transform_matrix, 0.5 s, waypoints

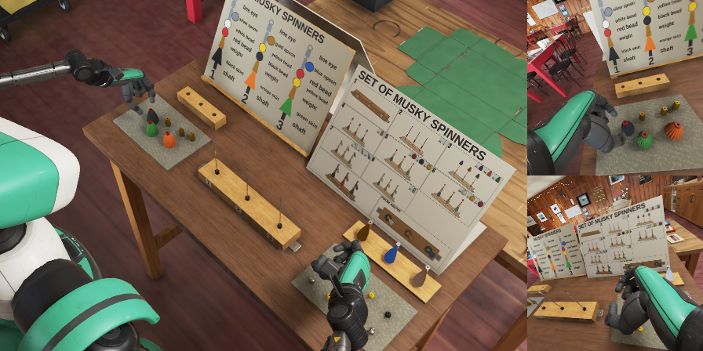R 490 -264 155, 12 81 -58, 99 -15 1, 11, tips 18 28 106, 18 65 107, 6 43 74, -10 40 66, -22 39 60. L 519 407 60, 8 -34 -94, -97 -25 1, 21, tips 15 -22 124, 15 -72 125, 6 -43 74, -10 -40 66, -22 -39 60. Base. Camera -10 -590 1181, 42 43 -80, 72 -69 1
right matrix: 0.077 0.989 0.123 0.490 0.571 -0.145 0.808 -0.264 0.817 0.008 -0.577 0.155; gripper: 0.011; thumb: 0.018 0.028 0.106; index: 0.018 0.065 0.107; middle: 0.006 0.043 0.074; ring: -0.010 0.040 0.066; little: -0.022 0.039 0.060
left matrix: 0.239 -0.967 0.084 0.519 -0.904 -0.254 -0.344 0.407 0.354 0.006 -0.935 0.060; gripper: 0.021; thumb: 0.015 -0.022 0.124; index: 0.015 -0.072 0.125; middle: 0.006 -0.043 0.074; ring: -0.010 -0.040 0.066; little: -0.022 -0.039 0.060
base: 0.000 0.000 0.000

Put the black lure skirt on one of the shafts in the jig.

right matrix: 0.077 0.989 0.123 0.490 0.572 -0.145 0.808 -0.264 0.817 0.008 -0.577 0.154; index: 0.018 0.064 0.108; middle: 0.006 0.043 0.075; ring: -0.010 0.040 0.067; little: -0.021 0.039 0.060
left matrix: 0.240 -0.967 0.084 0.523 -0.904 -0.254 -0.344 0.393 0.354 0.007 -0.935 0.029; index: 0.015 -0.071 0.125; ring: -0.010 -0.040 0.065; little: -0.021 -0.039 0.059
